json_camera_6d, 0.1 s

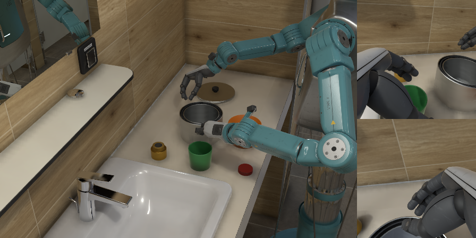R 35 -87 1799, -33 94 -14, -75 -17 64, 16, tips 15 31 124, 21 62 125, 4 62 125. L 131 46 1584, 16 19 97, 97 17 -20, 88, tips 15 5 124, 21 -97 126, 4 -99 125. Base. Camera 1960, -3 -83 -55
{"right": {"position": [0.035, -0.087, 1.799], "rotation": [-0.579, -0.311, -0.754, -0.748, -0.166, 0.643], "gripper": 0.016, "thumb": [0.015, 0.031, 0.124], "index": [0.021, 0.062, 0.125], "middle": [0.004, 0.062, 0.125]}, "left": {"position": [0.131, 0.046, 1.584], "rotation": [0.204, -0.966, 0.159, 0.965, 0.171, -0.199], "gripper": 0.088, "thumb": [0.015, 0.005, 0.124], "index": [0.021, -0.097, 0.126], "middle": [0.004, -0.099, 0.125]}, "base": [0.000, 0.000, 0.000]}

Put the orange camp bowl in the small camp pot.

{"right": {"position": [0.049, -0.122, 1.815], "rotation": [-0.592, -0.359, -0.721, -0.686, -0.244, 0.685], "gripper": 0.019, "thumb": [0.015, 0.030, 0.124], "index": [0.021, 0.064, 0.125], "middle": [0.004, 0.064, 0.125]}, "left": {"position": [0.171, 0.050, 1.600], "rotation": [0.371, -0.922, 0.109, 0.904, 0.332, -0.270], "gripper": 0.068, "thumb": [0.015, -0.008, 0.124], "index": [0.021, -0.086, 0.125], "middle": [0.004, -0.087, 0.125]}, "base": [0.000, 0.000, 0.000]}
